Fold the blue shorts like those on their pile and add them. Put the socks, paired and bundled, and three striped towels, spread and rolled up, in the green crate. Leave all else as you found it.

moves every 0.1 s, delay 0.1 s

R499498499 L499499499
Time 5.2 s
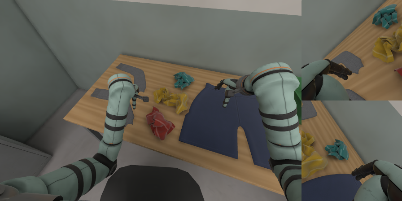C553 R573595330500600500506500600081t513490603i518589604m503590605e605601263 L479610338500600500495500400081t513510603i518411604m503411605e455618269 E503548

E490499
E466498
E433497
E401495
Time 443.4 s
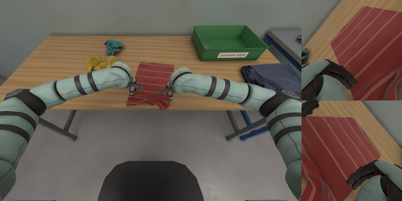C557 R522621337501599486495514599036t513515604i518563606m503564605e594574294 L476621344499599485490485402036t513485604i517436605m503436605e405573296 E500548

R498517505 L501517506
R499514502 L500515502
R500510499 L500510500
R500505498 L500504499
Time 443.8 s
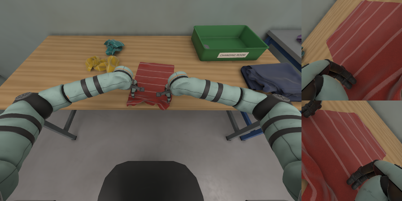C557 R521628340501599485495515599036t513515604i518563606m503564605e592578294 L476628347498599485490485402036t513485604i517436605m503436605e408577295 E500548

hold
L500499499
hold
hold
R500500499 L500499498
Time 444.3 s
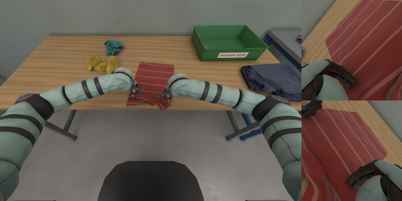C557 R521629340501599486495514599036t513515604i518563606m503564605e592579293 L476629347499599486490486402036t513485604i517436605m503436605e408578295 E500548

R501500498501501500500 L500500498501499500500
R501500498 L500500498
hold
R499500499 L500499499
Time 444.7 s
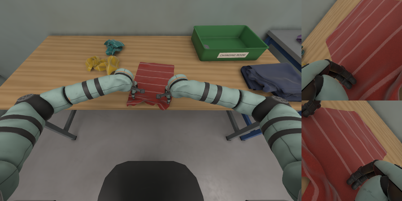C557 R522630339501599487496513599036t513515604i518563606m503564605e592579293 L476630347499599487491486401036t513485604i517436605m503436605e408579295 E500548

R500501499 L500500499
hold
Li501500500
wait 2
R500500498i500501499 L500500497
R500501497 L500500494i500500501
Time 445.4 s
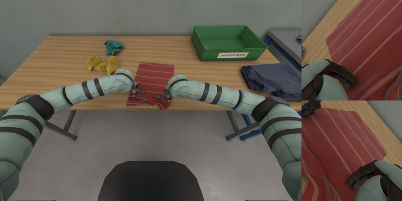C557 R522630340500599487496513599036t513515604i518563606m504564605e592579293 L476630347499599487491487401036t513485604i518436605m503436605e408579295 E500548

R500501497 L499499492m500500501
R500500496 L499500491
R500500496 L499500491
R500501497i500500501 L500500490i500502500
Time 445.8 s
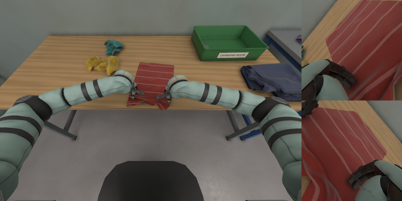C557 R521630339501599487496513599036t513515604i518564605m504564605e592580293 L476630345499599487491487401037t513485604i518435606m503436606e407579294 E500548

R500501497 L500500490
R500501496 L500500491m500500499
Ri500499500 L500500491
R500501497 L500500490i500501499
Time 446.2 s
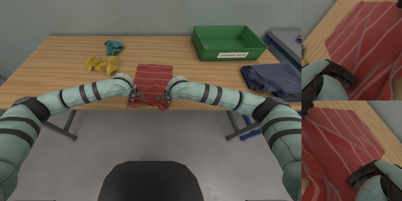C557 R521630338500599487496513599037t513515604i518564605m504564605e592580293 L476630341499599487491487401036t513485604i518436606m503436606e405580293 E500548

R500501496m500499500 L499500491
L499500491
R500500497 L500499493
L500499496i499500500m500500501
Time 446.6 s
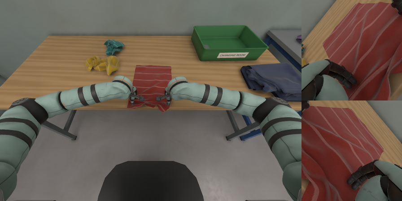C557 R521630337501599487496513599036t513515604i518564605m504563605e592580293 L475630338499599487491487401036t513485604i518437605m504436605e404580292 E500548

hold
hold
hold
Rm500501500
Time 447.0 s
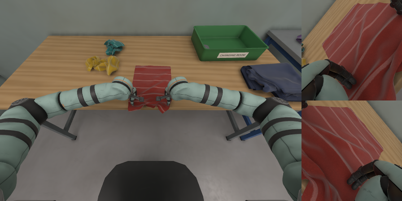C557 R521630337501599487496513599036t513515604i518564605m504563605e592580293 L475630337499599487491487401036t513485604i517437605m504436605e404580292 E500548

Li501500500
hold
Rm500501501
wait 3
R500495498501499500500t500498500i500502500m499504500 L500494498501500500500t500502500i500497500m500497500
R500490497503499500500t500492500i500508500m499510500 L499489497503500500500t500508500i500492500m500490500
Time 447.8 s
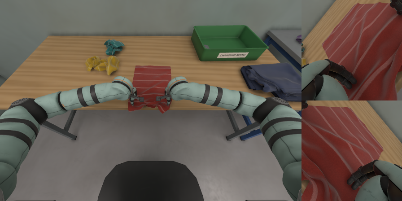C557 R521630337501599487496513599036t513515604i518563605m504563605e592580293 L475630337499599487491487401036t513485604i518437605m504437605e404580292 E500548

R500483496506499501500t500487500i500514500m500515500 L499483496506500499500t500513500i500487500m500486500
R500480493508498501500t500488500m500511500 L499480493509500499500t500512500i500488500
R500484488512498500500m501506500 L497484488512500499500
R499489485515499500500 L497489484515500499500
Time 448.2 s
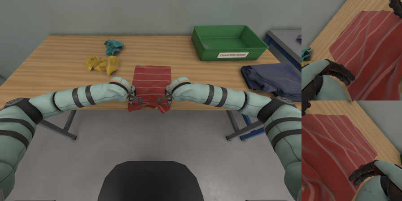C557 R521624335500600495494505600059t513505604i518575605m503577606e595578292 L475624335500600496491496401058t512495605i518425605m503424606e401579291 E500548

R497492481516499501500 L498492481516500499500
R497493478516499502500 L498494478516499499500
R497495476515499501500 L498495476516499499500
R497497476515499501500 L499497476515500499500
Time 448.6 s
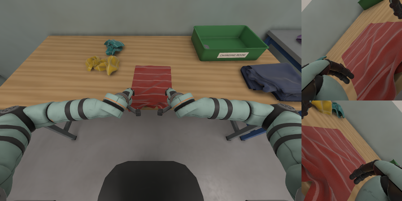C557 R521620329498598519492481598064t513501604i518577605m504578605e598583287 L474620328501598519491519402064t512499604i518422605m503422605e397583285 E500548

R496499477516499501500e500516488 L499499478516500499500e496515485
R496501479517499501500 L500501480516499498500e498514486
R497505481517499502500 L500505482516499498500
R498510483516500502500 L500510483517500499500
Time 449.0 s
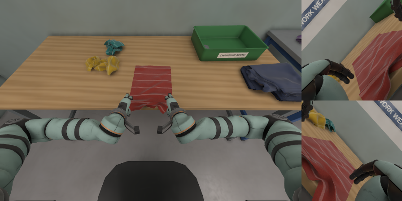C557 R519620320496591542491458590064t513501604i518578605m504578605e598591282 L473619320504591542493542410064t512499604i518422605m503422605e395590278 E500548

R498515484515500501500 L500515485516500499500
R497518486515500501500 L500519486515500499500
R498520488514500501500e494513491 L500520488514500499500e504512491
R498519489512500501500e494511493 L500519490512500499500
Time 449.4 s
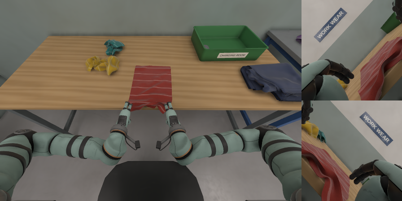C557 R518626314494578562493437578064t513501604i518578605m504578605e596598275 L473625314505578563494563422064t512499604i518422605m503422605e395597271 E500548

R499515492509500501500 L500515493509500500500
R499510494506500501500 L500510495506501500500
R500505496 L501505496
L500501498501500500500
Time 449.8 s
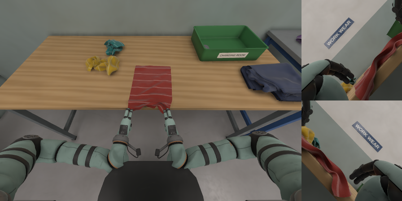C557 R517632311493568573494427568064t513501604i518578605m504578605e594603272 L473632312506568573494574433064t512499604i518422605m503422605e397601268 E500548

R500499500
hold
R500499500501500500500
R500500500503500500500 L501500500503500500500
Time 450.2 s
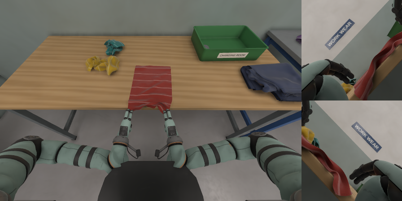C557 R517633311493568573494426567064t513501604i518578605m504578605e594603272 L473633311506567574494574433064t512499604i518422605m503422605e397601268 E500548

R499501501506500500500 L501501501506499499500
R499503502509500501500 L501502502508499499500
R499504503511500501500 L502503503511500499500
R499504504512500501500 L502503503512500499500
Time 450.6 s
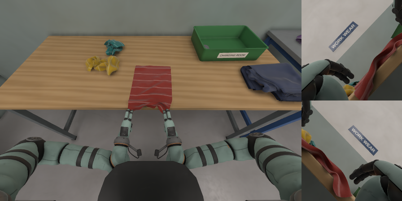C557 R517634312493561579494421561064t513501604i518578605m504578605e593604271 L474633312506561579496579439064t512499604i518422605m503422605e399603267 E500548

R498504505512500501500e490505501 L501503504512499499500
R499503506512501501500e489505501 L501503505512499499500
R499503507512501501500 L501502506512500500500
R499502508511500501500 L501502507510500500500
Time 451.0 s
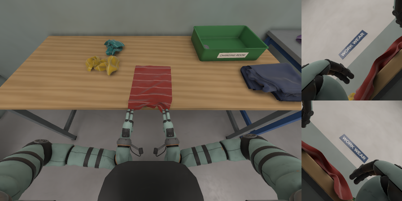C557 R516635315492545589496411545064t513501604i518578605m504578605e589607271 L474635315506545589497589455064t512499604i518422605m503422605e403606266 E500548

R499501509510500501500 L501501508509500499500e509503504
R499500510508500501500 L501500509508500499500
R499500511507500501500 L500500510508500500500
R500500511507500501500 L500500510507500500500
